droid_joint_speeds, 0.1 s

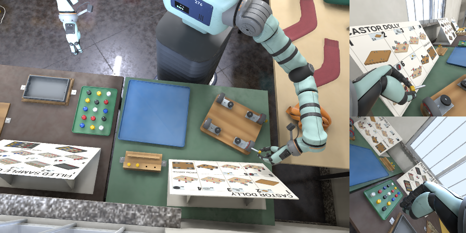R joints 47 102 -42 123 102 -37 16, 472 -296 213, 14 9 -99, 81 57 17, 0, tips 9 36 102, 19 38 104, 2 42 106. L joints 0 62 26 77 129 -88 9, 414 539 110, 0 -56 -83, -100 1 -1, 3, tips 13 -27 104, 14 -48 105, 6 -38 53. Torso joints 208. Base. Camera 779 283 1065, -31 -12 -94, -52 85 6

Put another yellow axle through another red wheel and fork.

[0.00, 0.00, 0.00, 0.00, 0.00, 0.00, 0.00, 1.00, 0.000, 0.000, 0.000, 0.000, 0.000, 0.000, 0.000, 0.000, 0.000, 0.20, -0.16, -0.02, -1.01, 0.60, -0.54, -0.40, 1.00, 0.000, 0.000, 0.000, 0.000, 0.000, 0.000, 0.000, 0.000, 0.000, 0.000, 0.000, 0.000, 0.00]
